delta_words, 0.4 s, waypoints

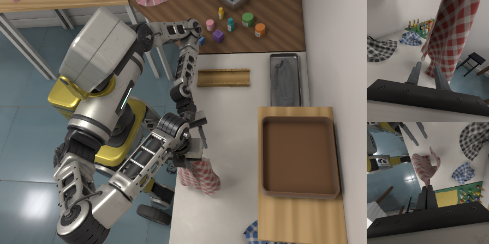R -147 891 329, -1 100 -7, 99 0 -11, 2. L -132 1077 457, 26 40 -88, -96 0 -28, 33. Base. Camera 1222, -15 88 46, 98 17 0

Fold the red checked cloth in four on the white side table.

R down 1 away 1 tipaway 0 close 2 L right 8 down 10 near 24 tipnear 2 ccw 3
